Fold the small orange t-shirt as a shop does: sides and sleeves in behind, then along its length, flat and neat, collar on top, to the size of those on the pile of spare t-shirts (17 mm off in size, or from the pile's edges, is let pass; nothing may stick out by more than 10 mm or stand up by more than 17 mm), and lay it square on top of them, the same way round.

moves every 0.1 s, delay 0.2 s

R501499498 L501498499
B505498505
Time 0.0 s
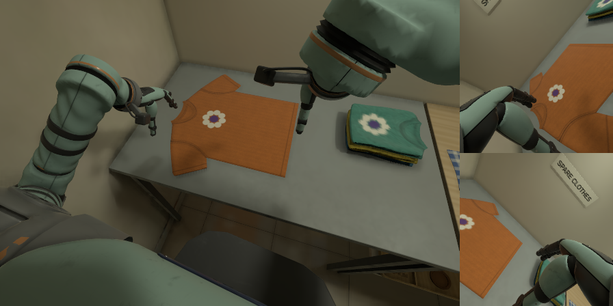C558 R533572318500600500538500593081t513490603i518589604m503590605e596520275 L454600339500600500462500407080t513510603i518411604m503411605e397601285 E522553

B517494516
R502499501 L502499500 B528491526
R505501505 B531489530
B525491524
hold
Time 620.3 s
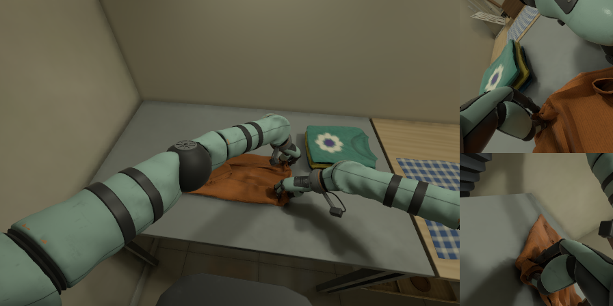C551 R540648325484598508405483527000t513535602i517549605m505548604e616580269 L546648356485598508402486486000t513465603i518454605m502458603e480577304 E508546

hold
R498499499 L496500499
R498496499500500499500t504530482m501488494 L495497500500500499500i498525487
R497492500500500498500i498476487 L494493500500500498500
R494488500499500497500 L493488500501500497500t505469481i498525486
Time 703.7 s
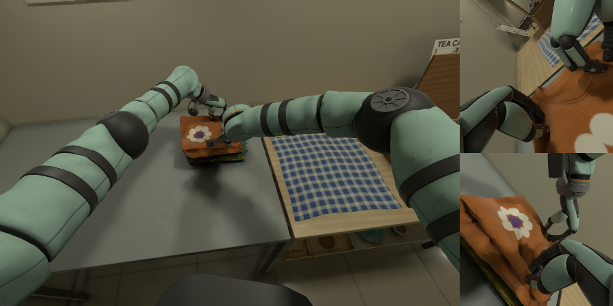C552 R497630364500600500478500598002t513532604i518547605m504546605e556551303 L488630394498600507407501463011t513473605i518449605m504449605e449570316 E508546

R503501498t500498501 L503500498502499501500
R503501499 L504499498502498501500i500498501
R504500499 L505500498502498500500
R505501498 L506500498502498500500t500499500m499499500
R505501498 L506500499503498501500i499497501
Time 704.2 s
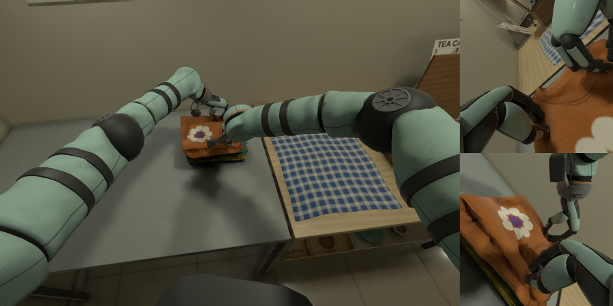C552 R498630364500600500478500598002t514532604i518547605m504547605e557550303 L490630395497599510408501460010t513473604i518450605m504450606e447572316 E508546

R504501498t499499500 L506500499503498500500t500498500
R504501498 L506499499502498500500i500496501m500499500
R505501499 L505500499502498501500i500496501
R505501499 L506500500503497501500i500496501m501500500
R504501498 L506500499i500496501
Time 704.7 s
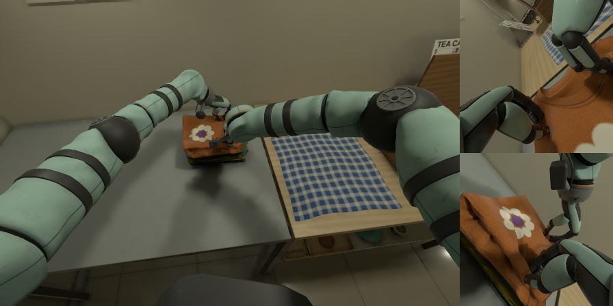C552 R499630364500600500478500598003t514532604i518548605m504547605e559550303 L492630395495599514410502457011t512473604i517450605m503449605e445573315 E508546

R504501498 L505500499502498500500t501498500
R504501499 L504500499502498500500
R504501499 L504500499502499500500
L503500499i501496501
hold
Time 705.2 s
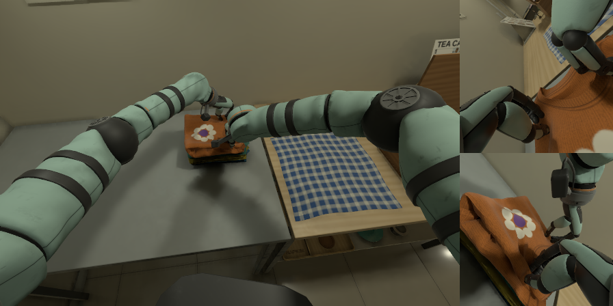C552 R500630364500600500478500598003t513532604i518548605m504547605e560550303 L494630396494598517411503454010t512472605i517449605m504449605e444573315 E508546

hold
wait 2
R503501498 L502500498501499500500i500497501
R504501498 L503500499
R504501498 L504501499
R505501498 L504500499
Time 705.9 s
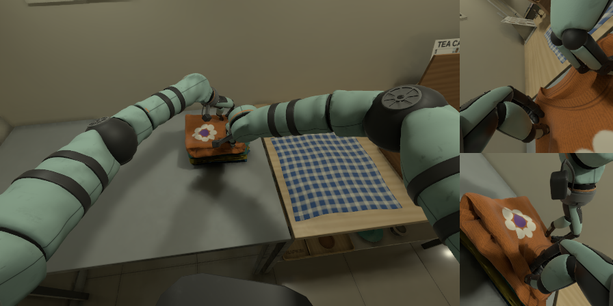C552 R501630363500600500478500598003t513532604i518548605m504547605e560550303 L494630396494598519412504453010t513472605i518449605m504449605e444573315 E508546

R506501499 L505500499501499500500
R506501499 L505501499502499500500
R506501498 L505500499
R506501499 L504500499501499500500t501499499
L503500498
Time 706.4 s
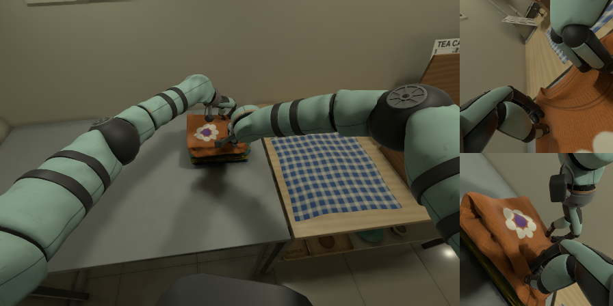C552 R503630363500600500478499598003t513532604i518548605m504547605e562549303 L496630397494598520412505452010t513472605i518449606m504449605e445574315 E508546

R503501498 L502500498
hold
L502500498t501500500
hold
hold
R502500498 L501499498t501500501m500499500
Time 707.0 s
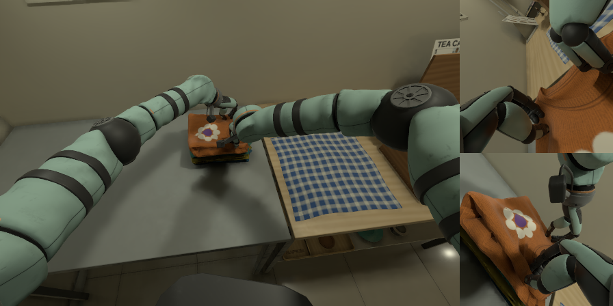C552 R503630363500600500478500598003t513532604i518548605m504547605e562549303 L497630397494598521413505452010t513472604i518449605m504449605e445574315 E508546

R502498498499500499500t500499500 L501497498t501502501i500495500m500498500
R501496499t500496500i500502500m500504500 L501495498t501503501i500495500
R500494499i500503500 L500493498t501504500i500494500m500498500
R500491498t500492501i500507500m500508500 L499491498t500505500i500494500m500497500
R500488498t500497500i500504500m500504500 L499488497t500503500i500498500
R501487499500501500500t500493500i500507500m500507500 L499487497t499503500m500497500
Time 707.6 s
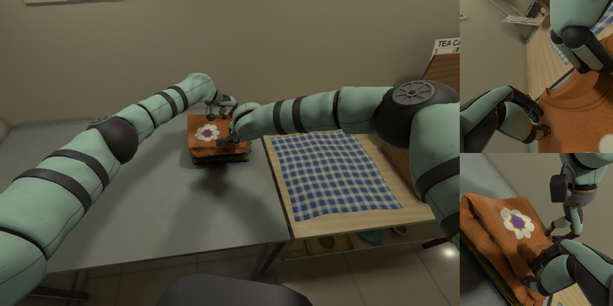C552 R503628363500600499478501598011t513528604i518551605m504551605e562547303 L497628396494598520413505452018t514475605i518443605m504447605e443573315 E508546

R501487500t500498500i500502500m500502500 L498487498t499502500m500497500
R502487501500502500500t500492500i500507500m500507500 L497486498499499500500t499502500
R503487502500502500500t500497500i500502500m500502500 L496486498t500502500i500499500m500498500
R504487503500502500500t500492500i500507500m500507500 L495486498499499501500t500503500i500498500m500498500
R505486505500502500500t500498500i500502500m500502500 L495485498499499501500t500502500m500498500
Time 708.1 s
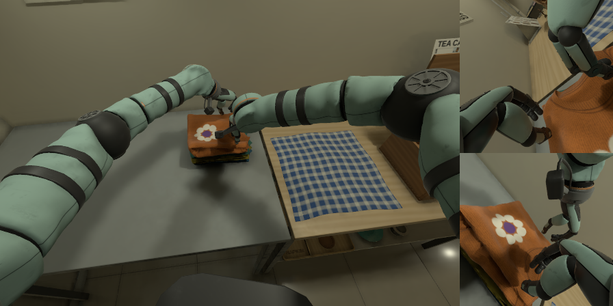C552 R504622364500600499481501598026t513520604i518559605m503559605e563543303 L495622396494598520413504451023t513479605i518443605m504443605e440570316 E508546

R506485506500502500500t500493500i500507500m500507500 L494485498498499501500t500503500i500497500m500497500
R507484507500502500500t500498500i500502500m500502500 L493484498i500498500
R508484508500502500500t500493500i500507500m500507500 L493485498499498500500t500503500i500497500m500497500
R508486507500502500500t500498500i500502500m500502500 L493486498499498501500
R507488506t500493500i500507500m500507500 L493487498499499501500t500502500i500498500m500498500
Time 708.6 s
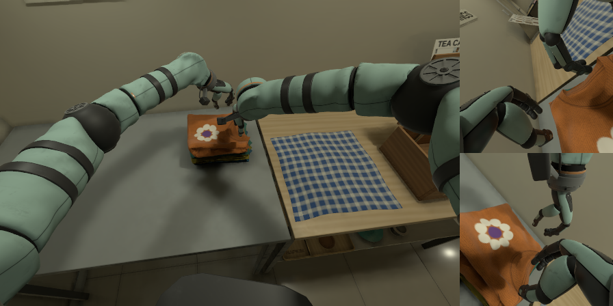C552 R507614368500600499484501599038t513514604i518565605m503565605e564540302 L492614396492598517414502449030t513482605i518439605m504439605e436566316 E508546

R506489506501501500500t500498500i500501500m500502500 L495488498t500502500
R505491504t500493500i500506500m500507500 L497491498499500500500m500499500
R503494501500501500500t500492500i500507500m500507500 L498494498
Rt500493500 L499496498
R501498499
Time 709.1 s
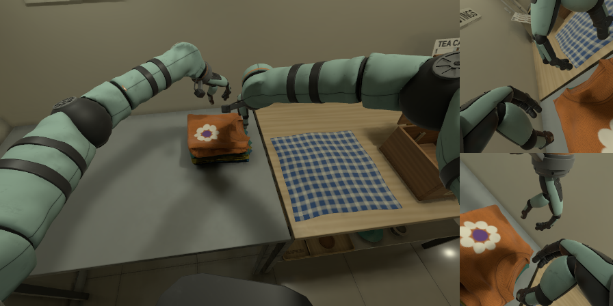C552 R510610371500600499486501599054t513506604i518572606m503573605e565538302 L489610396491598515415500448034t512484605i518437605m504437605e434563317 E508546

hold
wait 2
Rt514507501i500508498m500503501
Rt538528495i502522494m500514500
Rt547550481i503530488m500533495
Rt533565466i503531483m500541487
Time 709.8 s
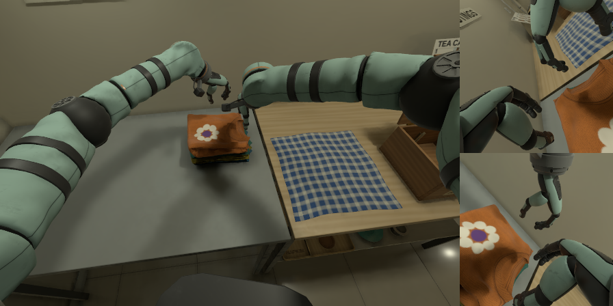C552 R510609371501600499487501599061t519505605i518580605m503578606e565538302 L489609396491598515415500448035t512484605i518437605m504437605e434563317 E508546

Rt501563461i503524482m500533485
Rt488542472i502515486m500518488
Rt485521487i501508492m501509492
Rt493507495m501506494
R500498498t495503500m500505496 L500498498500499500500
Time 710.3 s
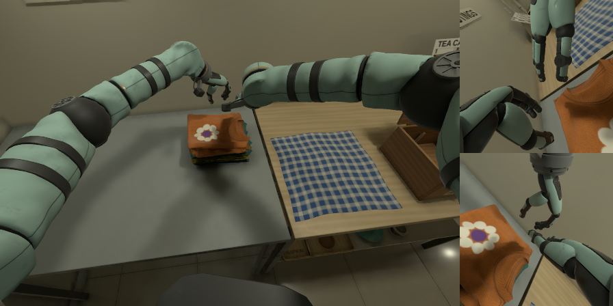C552 R510610371501600499487501599025t554583565i522618583m503623591e565538302 L489609396491598515415500448035t512484605i518437605m504437605e434563317 E508546

R498499497501500500500t497502500m500503497e495498500 L500497499
R496499495502500500500e495497500 L499496500500498499500i500499500m500499500
R494499492503500501500 L498496500499496499500
R492500490504500501500m500499500 L497495501498494499500t500501500
R490501488505499501500m500499500 L497494502498493498500i500499500
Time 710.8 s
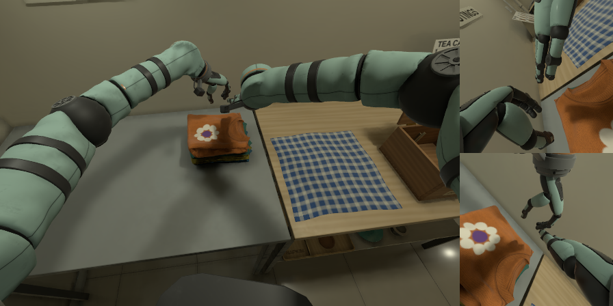C552 R508610370500600501487499599024t547587563i522621581m504627588e564537302 L488609397492599514416501446035t512484605i518437605m504436606e434563317 E508546

R488502486505499501500 L497494503498492498500t500502500i500499500m500499500
R487503487505499501500m500504495 L496493503498492498500
R487503487505499501500 L496493503498492497500i500499500m500499500
R487504488506499501500 L496494503498492497500
R487504489506500501500 L496495503498492498500t500501500i500499500m500499500
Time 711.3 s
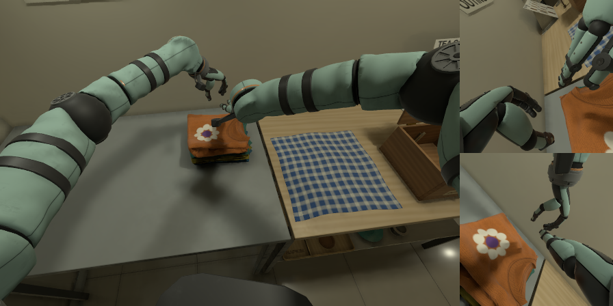C552 R502611365498599511485489598023t547587563i522621581m504625591e563536302 L486606399494599509425501434038t512486605i518436605m504435606e435561317 E508546

R487504490505500501500 L496495502498492498500i500499500
R488504490505499501500m500499500 L497495502498492498500t501502500i500498500m500499500
R488505491506499501500m500503496 L497495503497492498500i500499500m500499500
R487505492505499501500m500503496 L497496502497492497500i500499500m500498500
R487506494504499501500e489508500 L497496502498492497500t500501500i500499500m500499500
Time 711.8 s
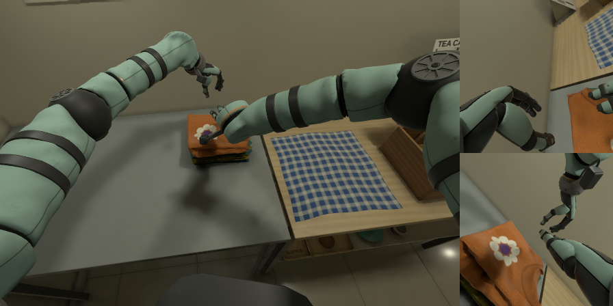C552 R495614360497598521484478596023t547587563i522621581m504625591e560540302 L484605401498600504436501423040t513487605i518434605m503434606e437559318 E508546

R486506494504500501500 L497497502498492498500t500501500m500499500
R486506494505500500500 L497497502498492498500i500499500
R486507494504499500500 L498498502498492498500t500501500i500499500m500499500
R486508495504499501500 L498498502499492497500t500501500
R485508495504500501500 L498497501499492497500t500502500i500498500m500498500
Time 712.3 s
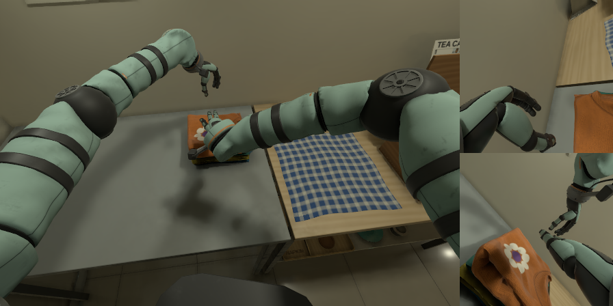C552 R487619358496596529484470594024t547587563i522621581m504626589e553546303 L482604404503600499448500414043t513489605i518433605m503433606e439558318 E508546

R486509495504500501500 L497498501499492497500i500499500
R486509495504499501500 L498498501500492497500i500498500
R487510495504499501500 L498498501500492497500i500499500
R488511495504500501500e485514496 L498498501499492497500t500501500i500499500m500499500
R489511496504500501500 L498498501499492497500
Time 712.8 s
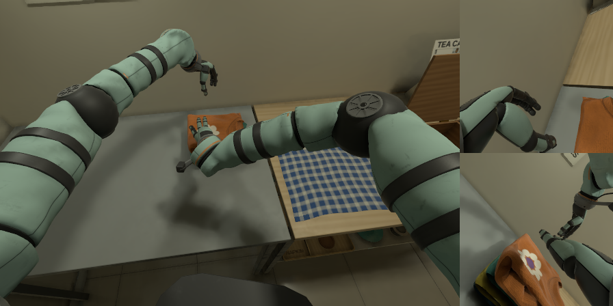C552 R478624356494593535483464592024t547587563i522621581m504626589e546554301 L481604406509600498462501407046t513490605i518431605m503431606e439558318 E508546

R490510496504499501500 L498498501499492497500t500501500i500499500m500499500
R492511496504499501500 L498499501499492497500t500501500
R494512496504500501500 L499499501500492496500t500502500i500498500m500499500
R495512496 L499499500500492496500i500499500
R495512496e497522495 L498499500499492497500i500499500m500498500
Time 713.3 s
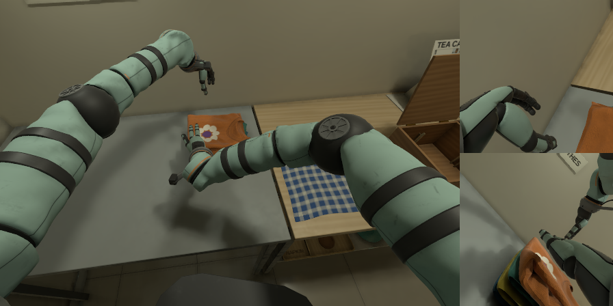C552 R472631355492590542483457589024t547587563i522621581m504626589e540562299 L480605408516599497477501403048t513491605i518430605m503430606e439559318 E508546

R495513496501500500500e500526494 L498499500499492497500m500499500
R497513497e500525493 L500499500499492497500t500501500i500499500m500499500e504497501
R499511498e499520493 L500499500500494498500
R499509498e499515494 L499499499500495499500
R500507497501499500500e499512495 L500499498499496499500
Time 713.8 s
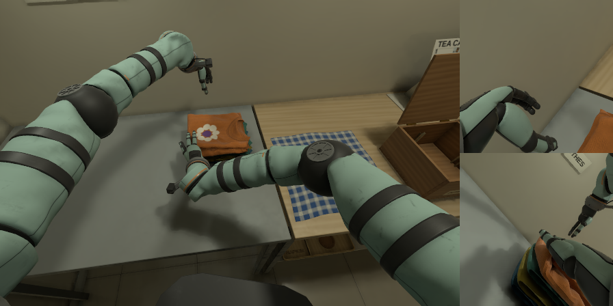C552 R469639353492590544484456588024t547587563i522621581m504626589e539573296 L479605409522597499492500400051t513493605i518429605m503429605e439557318 E508546

R500504498e500509497 L500499498500498499500
Re500505498
R501499499
hold
hold
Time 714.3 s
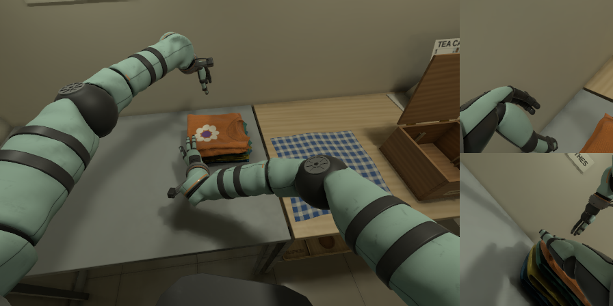C552 R469642353492589544483455588024t547587563i522621581m504626589e539577294 L479605410524597499496500400052t513493605i518428605m503428605e439558318 E508546

hold
hold
L501498497
L501498496
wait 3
R501499499
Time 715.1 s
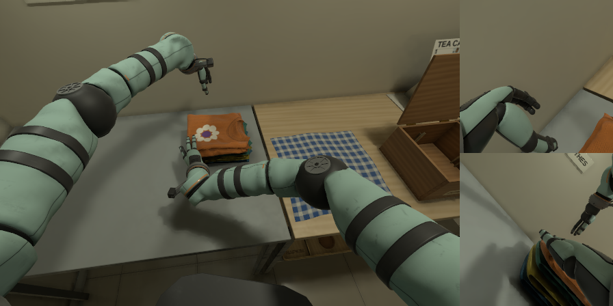C552 R469642353492589544483455588024t547587563i522621581m504626589e540577294 L479605410524597499496500400052t513493605i518428605m503428605e439558318 E508546

R501500499
R501501499
R501501498
R501500498
R501500499m500500499
R501501499m500503495
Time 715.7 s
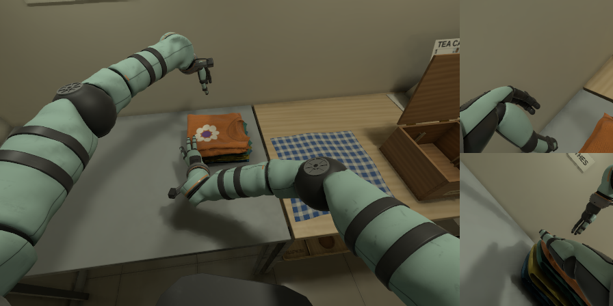C552 R469643353492589544483455588024t547587563i522621581m504626589e539578294 L479605410524597499496500400052t513493605i518428605m503428605e439558318 E508546

Rm500501498
R500500499m500505493
R500500499m500501497
Rm500502496
R501500499m500502495
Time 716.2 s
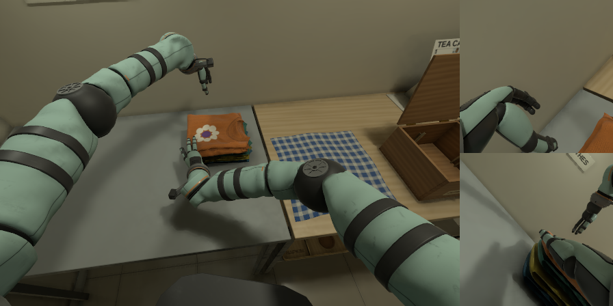C552 R469644353492589545483455588024t547587563i522621581m504627588e539579294 L479605410524597499496500400052t513493605i518428605m503428605e439558318 E508546

hold
Rm500503492
Rm500502495
Rm500501500
Rm500499505
